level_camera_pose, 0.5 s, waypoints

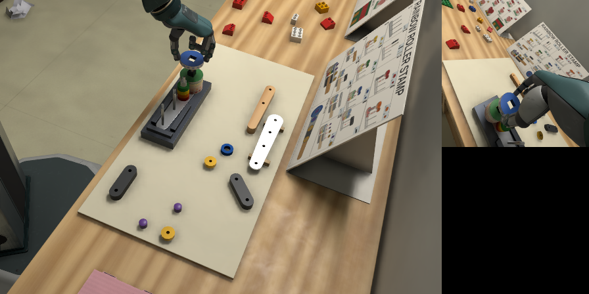R -4 632 771, -1 100 2, 100 1 4, 33, tips 15 13 124, 15 78 125, 6 45 63. Base. Camera 763, 7 78 63, 100 -10 0
R499658443499600502600501504033t500500500i500500500m500500500 B500500500

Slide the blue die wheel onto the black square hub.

R499660443499600502600501505018t501511499i500489499
